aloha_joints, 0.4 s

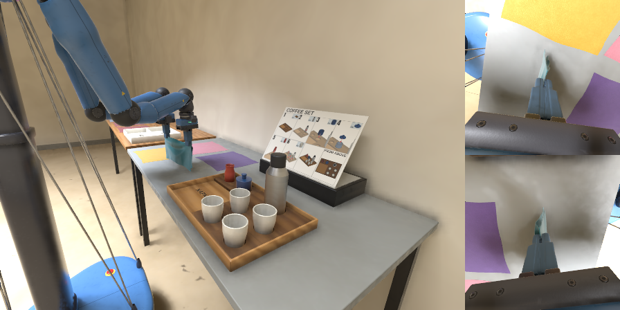R joints -28 19 85 -1 -103 -72, 502 8 963, 3 0 -100, -98 -17 -3, 2. L joints 1 4 106 -1 -108 -82, 463 226 963, 3 1 -100, 98 17 3, 2. Torso joints 807. Base. Camera 103 -987 1233, 53 80 -30, 84 -55 2
[0.021, 0.076, 1.846, -0.009, -1.888, -1.423, 0.02, -0.494, 0.338, 1.491, -0.013, -1.803, -1.253, 0.02, 0.807, 0.000, 0.000, 0.000]

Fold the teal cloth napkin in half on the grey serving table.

[0.040, 0.010, 1.917, -0.031, -1.861, -1.186, 0.00, -0.505, 0.446, 1.316, -0.006, -1.695, -1.502, 0.00, 0.807, 0.000, 0.000, 0.000]
